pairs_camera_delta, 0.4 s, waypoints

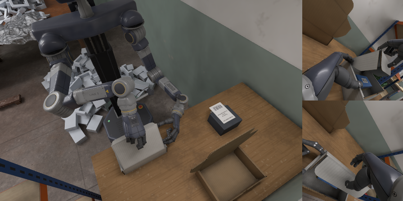R -62 159 667, -13 64 76, 45 72 -53, 53, tips 15 11 124, 23 79 125, 6 80 125, -10 40 66, -21 39 59. L 47 166 785, -87 47 -15, -45 -63 64, 75, tips 20 -5 126, 24 -92 126, 10 -97 125, -10 -41 60, -21 -41 54. Base. Camera 1643, -8 -60 -79

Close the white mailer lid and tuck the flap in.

R: position x=-9 y=-2 z=+37 rotation rx=-10.2 ry=+3.6 rz=-4.5 grip=-16 thumb thumb_x=+2 thumb_y=+9 thumb_z=+1 index index_x=+0 index_y=+0 index_z=+0 middle middle_x=+0 middle_y=+0 middle_z=+0 ring ring_x=+0 ring_y=+0 ring_z=-1 little little_x=+1 little_y=+0 little_z=-1 | L: position x=+0 y=+4 z=+4 rotation rx=+0.9 ry=+0.0 rz=+0.0 grip=+4 thumb thumb_x=-5 thumb_y=+4 thumb_z=-1 index index_x=+0 index_y=-3 index_z=-1 middle middle_x=-3 middle_y=+2 middle_z=+0 ring ring_x=+0 ring_y=-1 ring_z=+0 little little_x=+1 little_y=+0 little_z=-1 | base forward=+0 left=+1 turn_left=+0.0
